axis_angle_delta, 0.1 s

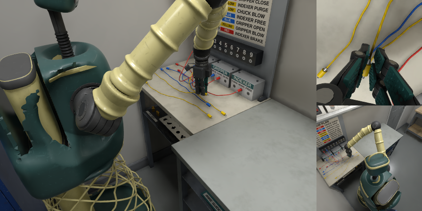R 626 -54 942, 1 -1 -100, 90 44 0, 12. Base. Camera -24 -911 1585, 35 75 -56, 88 -47 -9

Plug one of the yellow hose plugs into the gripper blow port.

position: 3.7 1.4 0.1; rotation: 0.00 0.00 1.00 21.0; gripper: 0.0
base: 0.0 0.0 0.0
